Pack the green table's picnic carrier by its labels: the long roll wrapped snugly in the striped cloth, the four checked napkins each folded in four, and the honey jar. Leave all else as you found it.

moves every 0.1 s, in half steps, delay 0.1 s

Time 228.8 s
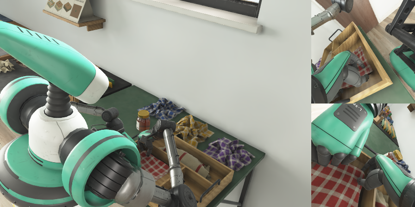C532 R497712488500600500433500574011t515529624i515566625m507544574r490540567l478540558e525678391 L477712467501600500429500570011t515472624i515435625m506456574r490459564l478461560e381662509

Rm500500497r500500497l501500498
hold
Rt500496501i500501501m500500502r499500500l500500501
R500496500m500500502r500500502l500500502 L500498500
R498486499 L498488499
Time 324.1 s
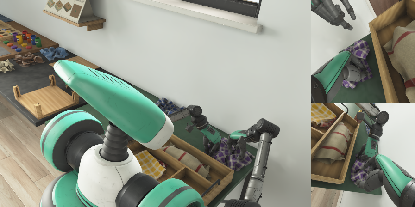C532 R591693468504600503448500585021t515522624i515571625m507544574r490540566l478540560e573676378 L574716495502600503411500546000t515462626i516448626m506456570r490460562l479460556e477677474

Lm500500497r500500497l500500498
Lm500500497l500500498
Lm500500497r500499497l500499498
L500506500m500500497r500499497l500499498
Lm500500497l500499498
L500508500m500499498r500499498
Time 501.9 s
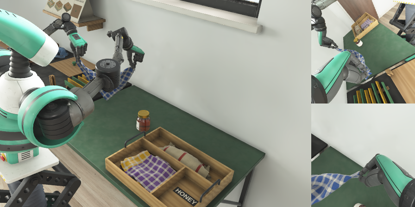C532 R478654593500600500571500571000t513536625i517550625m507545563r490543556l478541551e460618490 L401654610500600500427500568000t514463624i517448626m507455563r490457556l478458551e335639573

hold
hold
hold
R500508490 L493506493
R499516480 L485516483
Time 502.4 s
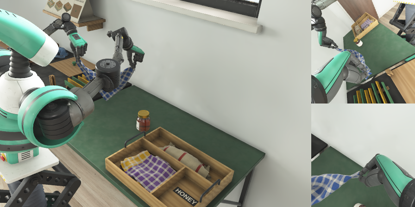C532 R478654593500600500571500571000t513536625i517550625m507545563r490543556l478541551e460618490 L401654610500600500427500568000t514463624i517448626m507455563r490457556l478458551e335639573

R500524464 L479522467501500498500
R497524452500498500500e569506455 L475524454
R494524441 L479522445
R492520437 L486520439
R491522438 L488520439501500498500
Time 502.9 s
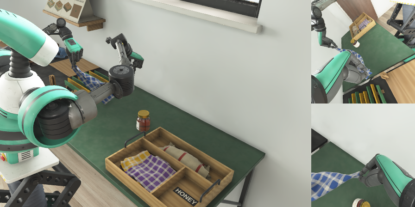C532 R477660583501600500570499571000t513536625i517550625m507545563r490543556l478541551e476620481 L396660601500600500427500568000t514463624i517448626m507455563r490457556l478458551e322640569

R492524441 L489522442502500497500
R488526443 L488524443503500495500
R485528444 L486528442503500495500
R486530447e528506463 L487530445505500496500
R489534449 L487534448505500496500
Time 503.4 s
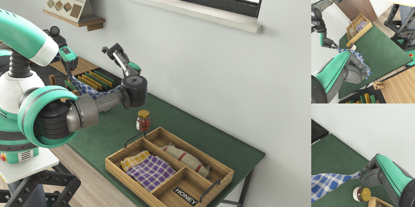C532 R474667567500600500570500571000t513536625i517550625m507545563r490543556l478541551e487624469 L393667586503600503427500568000t514463624i517448626m507455563r490457556l478458551e305629561

R489540452 L489540452505500493500
R492546456 L489544456505500493500
R491548460 L489548459505500493500
R491550463 L490550462503500495500
R492552466 L490552464506500495500
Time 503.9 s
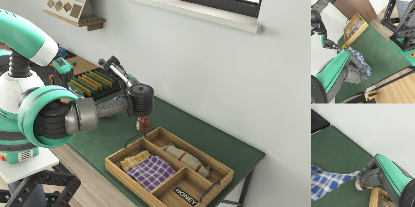C532 R472678555500600500570500571000t513536625i517550625m507545563r490543556l478541551e493628460 L390678573508599508427500568000t514463624i517448626m507455563r490457556l478458551e298613552

R494554467 L489552466506500495500
R493554468e508518481 L491554467506500495500
R493554471e506516485 L493554471506500495500
R496544478 L493546478506500495500
R496534488 L496532485505500496500
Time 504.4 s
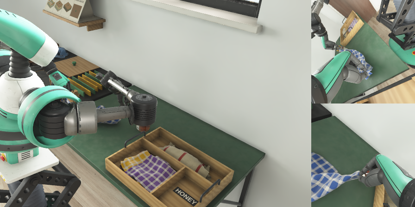C532 R470692546500600500570500571000t513536625i517550625m507545563r490543556l478541551e496634454 L388692564512598513427500568000t514463624i517448626m507455563r490457556l478458551e296609549

R499518494 L498516492
L499506497
L500500500
hold
hold
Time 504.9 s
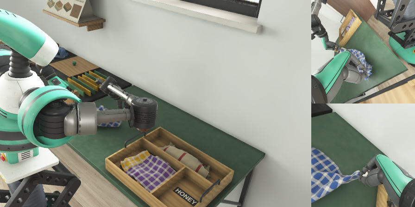C532 R469697544500600500570500571000t513536625i517550625m507545563r490543556l478541551e496636453 L387697562514598515427500568000t514463624i517448626m507455562r490457556l478458551e296609549

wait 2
B496500500
B483500501
B469500501
B463500501
B469500501
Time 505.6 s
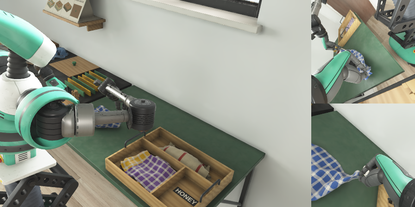C532 R466698541499600499570501572000t513536625i517550625m507545563r490543556l478541551e491636449 L384697559513598515427500568000t514463624i517448626m507455563r490457556l478458551e292609544

B483500501
hold
hold
hold
hold
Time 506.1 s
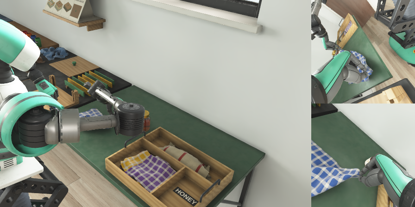C532 R459697535500600500570500572000t513536625i517550625m507545563r490543556l478541551e485636443 L377697552514598515426500568000t514463624i517448626m507455563r490457556l478458551e285609538

R493492493501500498500
hold
R502502501
hold
hold
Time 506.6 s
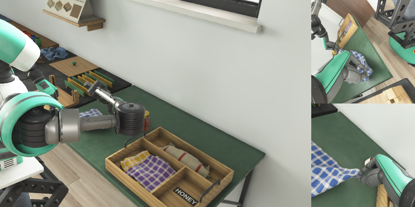C532 R458696534500600500570500572000t513536625i517550625m507545563r490543556l478541551e485636443 L376696552514598516426500568000t514463624i517448626m507455562r490457556l478458551e285609538

hold
hold
L506506499t502483494i503517493m500500501
L512514501499500502500t502495498i501503498m500501505r500501502l501501502
L518524502496500502500t501510500i498483501m500501509r500502507l501502506
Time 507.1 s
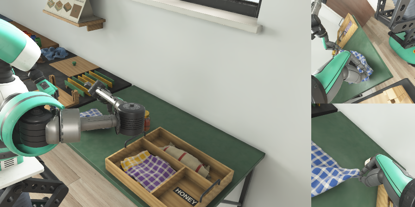C532 R458696534500600500570500572000t513536625i517550625m507545563r490543556l478541551e485636443 L377697552514598516426500568000t514463624i517448626m507455563r490457556l478458551e286609538

L519530504495500504500t500517500i497478500m500499508r500502508l501502507
L515534506495500504500t500519500i498479499m500500506
L510536507497500505500t499511500i499490499m500501504r500501504l500500503
L505530506498500503500t500503500r500500502l500500502
L501522506498500503500
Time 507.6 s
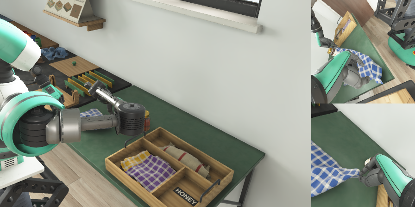C532 R459697534500600500570500572000t513536625i517550625m507545563r490543556l478541551e485636443 L381705553511599512426500568023t515479624i515427625m507456573r490459564l479461558e289619544

L501512503r500500501
hold
hold
hold
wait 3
L494484505498502499500
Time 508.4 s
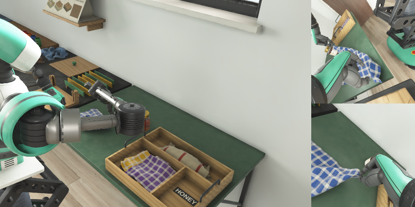C532 R459697534500600500570500572000t513536625i517550625m507545563r490543556l478541551e485636443 L381708554509599511426499568023t515479624i515427625m507457574r490460566l479461560e290622546

L488468511
L490450518500504500500
L500442522499506502500
L522446532496506502500
L544460538495506504500
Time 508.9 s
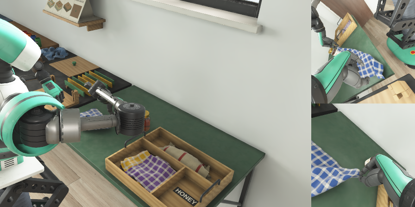C532 R458696534500600500570500572000t513536625i517550625m507545563r490543556l478541551e485636443 L380699557510599510429500570023t515479624i515427625m507457574r490460566l479461560e289618544

L558474542494504505500
L559482541494502505500
L551488532
L537492520499502502500
L519496508
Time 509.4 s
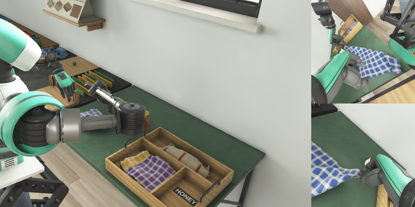C532 R459697534500600500570500572000t513536625i517550625m507545563r490543556l478541551e485636443 L392692566506600504431501572023t515479624i515427625m507457574r490460566l479461560e299638552

L506498502
hold
hold
L502500501
L506500502
L509502504
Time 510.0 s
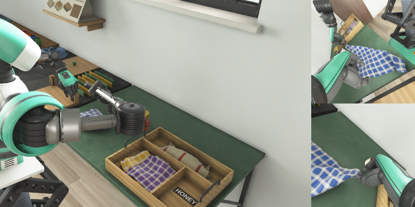C532 R458696534500600500570500572000t513536625i517550625m507545563r490543556l478541551e485636443 L395691568506600504431501573023t515479624i515427625m507457574r490460566l479461560e302641553

L511502505499502502500
L511502502
L511502502
L511504502
L511502505
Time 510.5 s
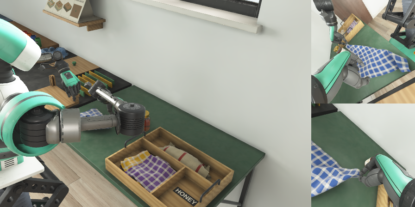C532 R459697534500600500570500572000t513536625i517550625m507545563r490543556l478541551e485636443 L398692569505600504432501573023t515479624i515427625m507457574r490460566l479461560e305645555

L511502505
L511502502
L511502502499502502500
L511502502
L511502505
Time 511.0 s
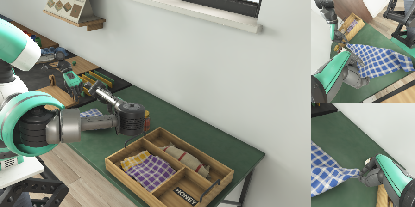C532 R459696534500600500570500572000t513536625i517550625m507545563r490543556l478541551e485636443 L401693570505600503432501574023t515479624i515427625m507457574r490460566l479461560e309647556

L511502505
L509502504
L509502504
L511502502
L511502502499502502500
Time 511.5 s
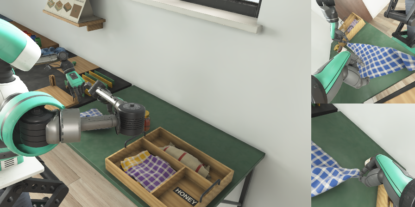C532 R459697534500600500570500572000t513536625i517550625m507545563r490543556l478541551e485636443 L404694572504600503433501574023t515479624i515427625m507457574r490460566l479461560e312649556

L509502504
L511504505
L509504504
L511502502
L511502502500502500500
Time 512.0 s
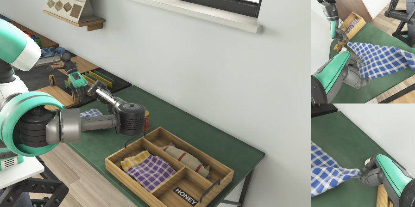C532 R459697534500600500570500572000t513536625i517550625m507545563r490543556l478541551e485636443 L407695573504600503433500575023t515479624i515427625m507457574r490460566l479461560e316651557

L511502505
L511502505
L511502502
L511502502501502503500
L509502504
